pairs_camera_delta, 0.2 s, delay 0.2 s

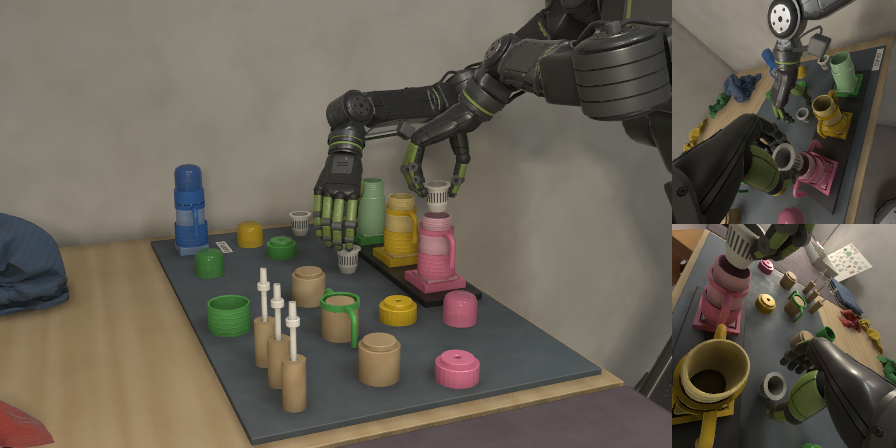R 22 21 1344, 0 96 28, -16 28 -95, 59, tips 15 10 124, 21 84 126, 4 84 126, -12 84 122, -28 86 109. L 157 -57 1229, 0 96 29, 95 9 -31, 29, tips 16 -24 124, 21 -68 125, 4 -68 125, -12 -62 122, -28 -64 109. Base. Camera 470, -1 -96 -28

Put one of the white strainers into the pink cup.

R: position x=+0 y=+0 z=+0 rotation rx=+0.0 ry=+0.1 rz=-0.1 grip=+1 thumb thumb_x=+0 thumb_y=-1 thumb_z=+0 index index_x=+0 index_y=+0 index_z=+0 middle middle_x=+0 middle_y=+0 middle_z=+0 ring ring_x=+0 ring_y=+0 ring_z=+0 | L: position x=+2 y=+6 z=+2 rotation rx=-1.1 ry=-1.1 rz=+3.5 grip=-15 thumb thumb_x=+0 thumb_y=-10 thumb_z=-2 index index_x=-1 index_y=+6 index_z=-1 middle middle_x=+0 middle_y=+5 middle_z=-1 ring ring_x=+0 ring_y=+0 ring_z=+0 little little_x=+0 little_y=+0 little_z=+0 | base forward=+0 left=+0 turn_left=+0.0
